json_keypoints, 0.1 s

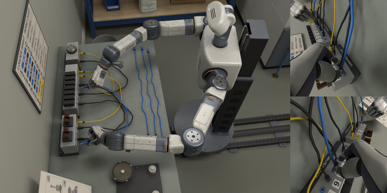R 734 160 83, 78 5 -63, -18 97 -15, 0, tips 14 35 126, 16 53 126, 7 45 63, -10 43 56, -22 41 51. L 675 494 84, 75 22 -63, -16 98 15, 0, tips 15 -37 125, 16 -57 126, 7 -44 66, -10 -41 59, -21 -41 53. Base. Camera 352 1065 1322, 5 -57 -82, -100 -6 -2
{"right": {"points": [640.2, 153.8, 158.4, 735.5, 150.1, 84.9, 731.8, 169.5, 81.9], "thumb": [13.7, 35.0, 125.7], "index": [16.4, 53.5, 126.1], "middle": [6.8, 45.1, 63.1], "ring": [-9.9, 42.9, 56.1], "little": [-21.9, 41.4, 50.8]}, "left": {"points": [584.7, 468.4, 159.1, 672.9, 504.2, 85.5, 676.1, 484.7, 82.5], "thumb": [15.0, -36.8, 124.9], "index": [15.9, -56.8, 126.2], "middle": [6.6, -43.9, 65.8], "ring": [-9.7, -41.5, 59.1], "little": [-21.5, -41.0, 52.9]}, "base": [0.0, 0.0, 0.000]}

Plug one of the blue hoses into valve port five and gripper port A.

{"right": {"points": [641.1, 153.7, 157.6, 736.5, 150.1, 84.2, 732.7, 169.5, 81.1], "thumb": [15.7, 47.1, 122.6], "index": [18.4, 44.4, 123.1], "middle": [6.8, 44.1, 65.1], "ring": [-9.9, 41.9, 58.1], "little": [-20.9, 41.4, 52.8]}, "left": {"points": [585.5, 467.7, 156.8, 673.9, 504.1, 83.6, 677.1, 484.6, 80.5], "thumb": [15.9, -43.4, 123.2], "index": [17.0, -49.5, 124.0], "middle": [6.6, -43.9, 65.9], "ring": [-9.8, -41.4, 59.2], "little": [-21.2, -41.0, 52.9]}}
